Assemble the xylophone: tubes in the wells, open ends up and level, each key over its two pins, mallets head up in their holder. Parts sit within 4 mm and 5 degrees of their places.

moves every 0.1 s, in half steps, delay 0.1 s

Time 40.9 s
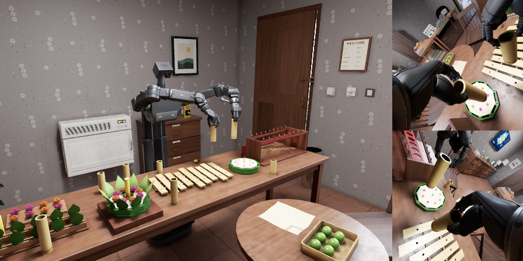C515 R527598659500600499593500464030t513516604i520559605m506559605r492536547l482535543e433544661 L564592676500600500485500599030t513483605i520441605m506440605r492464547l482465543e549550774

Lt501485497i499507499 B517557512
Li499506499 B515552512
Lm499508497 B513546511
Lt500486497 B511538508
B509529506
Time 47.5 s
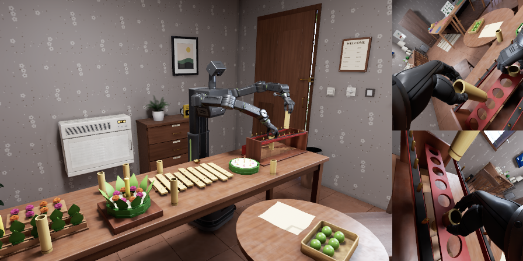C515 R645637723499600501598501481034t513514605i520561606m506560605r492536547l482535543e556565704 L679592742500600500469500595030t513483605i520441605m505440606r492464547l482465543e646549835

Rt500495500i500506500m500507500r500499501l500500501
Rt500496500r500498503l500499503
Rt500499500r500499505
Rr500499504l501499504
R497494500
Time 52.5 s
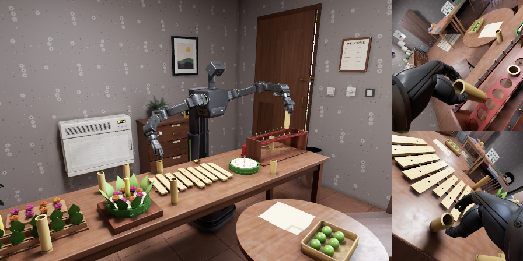C515 R436648646500600501556501417047t513509605i520569605m506569605r492534555l482533550e430593736 L678592742501600500469500595030t513483604i519441605m505440605r492464547l482465543e646550834

hold
hold
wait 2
R502498504
hold
R502498504
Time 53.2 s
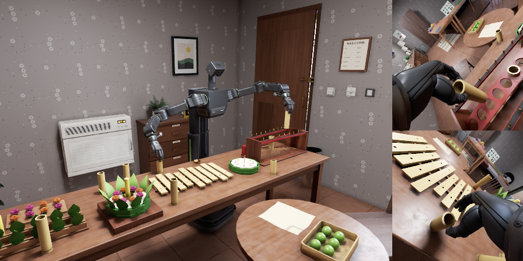C515 R436649646500600501556501417047t513509605i520569605m506569605r492534555l482533550e430593736 L679592742501600500469500595030t513483604i519441605m505440605r492464547l482465543e646550834

hold
hold
R502510504498500499500 L499516509
R502524504 L500538514
R501536506497502500500 L501562523500498500500
R501538506t500503500i500497500m500497500 L503576524
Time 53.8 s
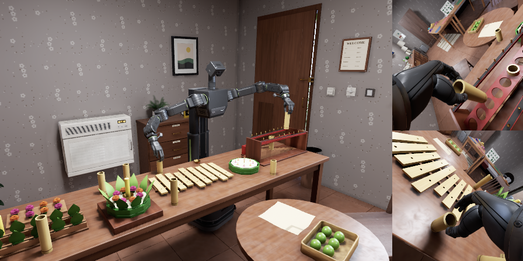C515 R436650647500600501556500417047t513509605i520569605m506569605r492534555l482533550e430594737 L678593742501600500469500595030t513483604i519441605m505440605r492464547l482465543e646551835

R501526506t500509500i500492500m500491500 L501572520
R500512503498500499500t500505500i500498500m500498500 L499558512e503516507
Rt501517497i499492499m499492498r500500499l501500499 L498534506
Rt500502500i500496500m500496500r499500500l501500500 L499514502
Rt499498500i500495500m500498500
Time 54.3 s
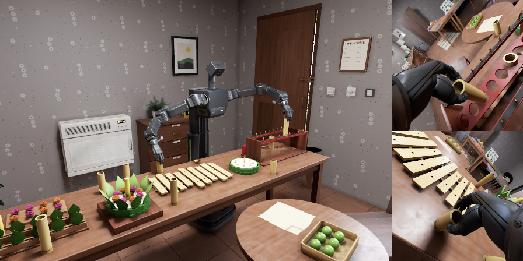C515 R436656647500600499555500417036t513515605i520564606m506564605r492534555l482533550e431597737 L679608746501600500468500595030t513483604i519441605m505440605r492464547l482465543e647556838

Rt500511498i500494499m500494499
Rt502529490i499488497m499488496r500500498l500500498
R499494502t504539483i498484495m499484493
R499472502t504534486i498486496m500484494
R500444503t503531488i498484496m500482494r500500498l501500498
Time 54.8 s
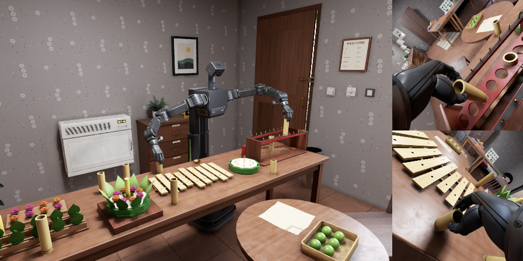C515 R436656647500600499555499417029t513520604i520560605m505563605r491534554l482533548e431597737 L679609746501600500468500595030t513483604i519441605m505440605r492464547l482465543e647556838

R500410503t502527490i498485496m500483494r500500498
R503384502t502523492i498488497m500486496r500500498l501500498
R513370506500498500500t501518495i498491498m500489497r500500498l500500498
R526370511500496500500t501514497i499494499m500492498r500500498e488460511
R551382519500494500500t500511498i499495499m500493498r500500498l500500498
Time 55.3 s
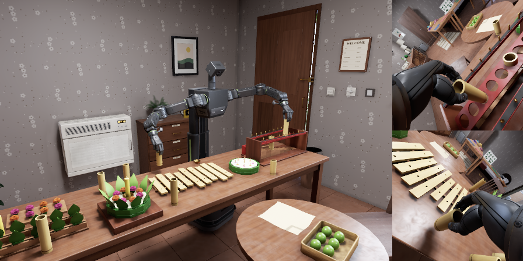C515 R437637647500600499555499417029t513520604i520560605m505562605r492534551l483533546e428588739 L679609746501600500468500595030t513483604i519441605m505440605r492464547l482465543e647556838

R575400526500490500500t500510498i500496499m500494498r500501498l500501498
R599426533501488498500
R614450539501486498500t501515497i499494499m500492498
R624472543501484498500t501519495i499492498m500490497r500501499l500501499
R628484544501484498500t502521494i498491498m500489497e499496502
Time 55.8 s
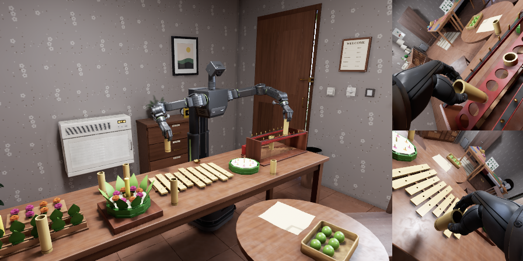C515 R453617652500600499561500421030t513519604i520560605m505562605r492534548l482534543e426582742 L679609746501600500468500595030t513483604i519441605m505440605r492464547l482465543e647556838

R630490545501484498500e501498491
R630490545500484497500r500501499e504494481
R630490545500484497500t501520494e506490470
R631490543501484498500e508492461
R631490543501484498500
